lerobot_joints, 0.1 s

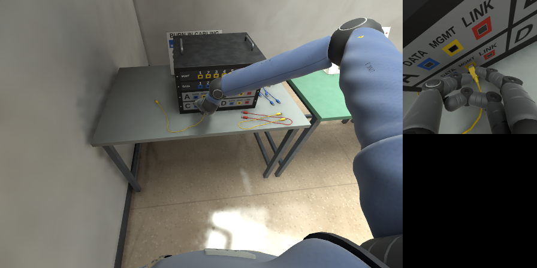R joints 93 30 -123 101 -36 -44 -87, 926 -123 866, 71 3 -70, -39 -82 -42, 0, tips 0 -5 169, 15 20 177, -15 -25 119. Torso joints 752. Base. Head -7 49. Camera 133 -15 1564, 64 -8 -76, -13 -99 0
{"j1.pos": 93.3, "j2.pos": 30.4, "j3.pos": -123.2, "j4.pos": 100.9, "j5.pos": -35.5, "j6.pos": -43.7, "j7.pos": -86.6, "grip.pos": 0, "thumb_x.pos": 0.0, "thumb_y.pos": -5.4, "thumb_z.pos": 168.5, "index_x.pos": 15.2, "index_y.pos": 19.9, "index_z.pos": 176.9, "middle_x.pos": -15.2, "middle_y.pos": -25.1, "middle_z.pos": 119.0, "t1.pos": 752.3, "forward.pos": 0.0, "left.pos": 0.0, "turn_left.pos": 0.0, "pan.pos": -7.2, "tilt.pos": 49.4}

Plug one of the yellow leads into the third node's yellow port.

{"j1.pos": 93.1, "j2.pos": 30.1, "j3.pos": -123.1, "j4.pos": 99.5, "j5.pos": -35.0, "j6.pos": -42.9, "j7.pos": -87.3, "grip.pos": 0, "thumb_x.pos": 0.0, "thumb_y.pos": 8.9, "thumb_z.pos": 158.9, "index_x.pos": 15.2, "index_y.pos": -1.1, "index_z.pos": 169.2, "middle_x.pos": -15.2, "middle_y.pos": -25.2, "middle_z.pos": 118.7, "t1.pos": 752.2, "forward.pos": 0.0, "left.pos": -0.1, "turn_left.pos": 0.0, "pan.pos": -7.2, "tilt.pos": 49.4}
